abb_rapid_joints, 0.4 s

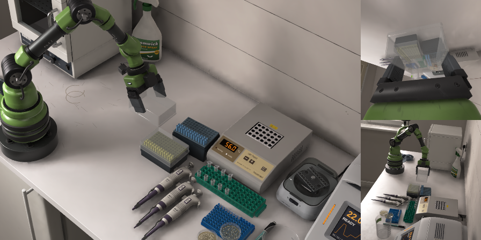R joints 29 44 103 -59 33 94, 289 -237 1031, 2 -43 -90, 100 3 0, 83. Camera -705 -1177 2239, 56 46 -68, 66 -75 4
MoveAbsJ [29.3,43.7,102.8,-58.8,33.2,94.2], vmax, fine, tool0;
g_MoveTo 83.4;

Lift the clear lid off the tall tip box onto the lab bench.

MoveAbsJ [16.9,46.9,120.8,-86.6,28.6,143.4], vmax, fine, tool0;
g_MoveTo 81.6;
